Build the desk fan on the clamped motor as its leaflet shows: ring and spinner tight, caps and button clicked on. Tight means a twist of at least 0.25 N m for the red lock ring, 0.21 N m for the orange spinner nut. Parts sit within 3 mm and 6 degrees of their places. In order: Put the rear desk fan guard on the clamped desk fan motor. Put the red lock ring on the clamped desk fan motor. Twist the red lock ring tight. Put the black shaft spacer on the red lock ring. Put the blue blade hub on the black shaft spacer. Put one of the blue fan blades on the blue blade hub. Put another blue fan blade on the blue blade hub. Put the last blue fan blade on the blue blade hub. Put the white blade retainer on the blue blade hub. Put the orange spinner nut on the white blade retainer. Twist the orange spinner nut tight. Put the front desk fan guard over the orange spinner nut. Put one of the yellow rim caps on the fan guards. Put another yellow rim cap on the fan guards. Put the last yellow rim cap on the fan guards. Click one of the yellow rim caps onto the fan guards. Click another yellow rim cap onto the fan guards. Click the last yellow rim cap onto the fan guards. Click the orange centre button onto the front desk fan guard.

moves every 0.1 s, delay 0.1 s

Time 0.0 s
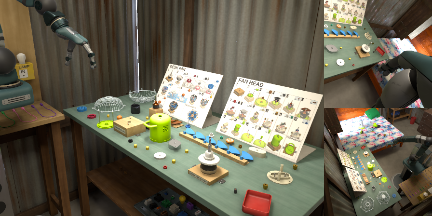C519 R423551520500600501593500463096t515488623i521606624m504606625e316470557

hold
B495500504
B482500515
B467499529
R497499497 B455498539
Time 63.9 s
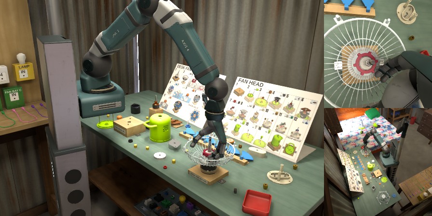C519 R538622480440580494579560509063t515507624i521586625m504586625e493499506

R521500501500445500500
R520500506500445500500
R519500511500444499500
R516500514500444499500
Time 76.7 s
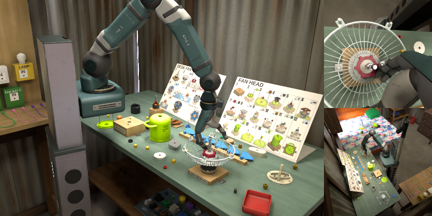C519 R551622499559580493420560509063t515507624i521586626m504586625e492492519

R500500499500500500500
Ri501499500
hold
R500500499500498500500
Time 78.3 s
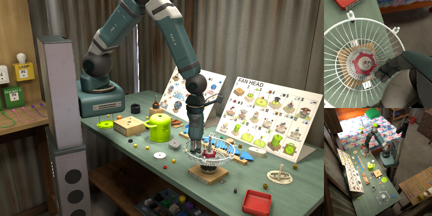C519 R534622500510580559486560421064t515507624i521586625m504586625e485489512

R495500483500455500500
R498500483500454500500
R501500482500453500500
R504500482500453500500
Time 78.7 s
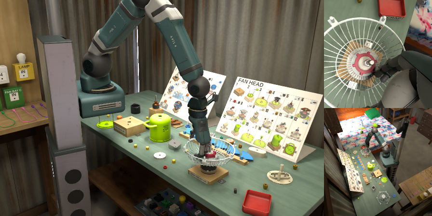C519 R530622492470580552539560431064t515507624i521587626m504586625e487492507

R508500483500451500500
R512500485500450500500
R515500487500449500500
R517500489500447500500
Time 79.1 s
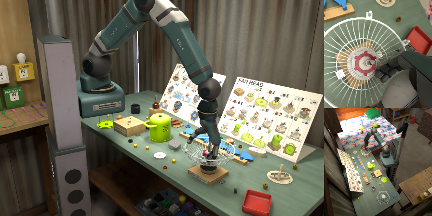C519 R533622483443580519576560475064t515507624i521587626m504586625e491496505

R519500493500446500500
R520500497500446500500
R521500502500446500500
R520500505500445500500
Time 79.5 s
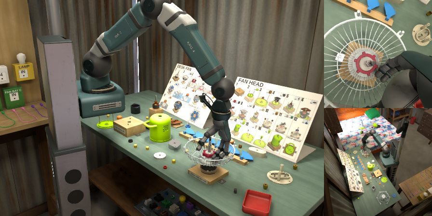C519 R542622479447580471570560539064t515507624i521587626m504586625e496501507

R519500510500444499500
R516500513500444500500
R513500517500444500500
R510500519500445500500
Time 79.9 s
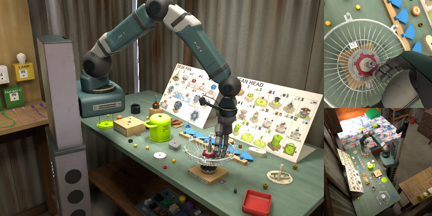C519 R552622482487580441517560578064t515507624i521587626m504586625e498501513

R506500520500446500500
R502500519500450500500
R497500512500464500500
R495500505500479500500
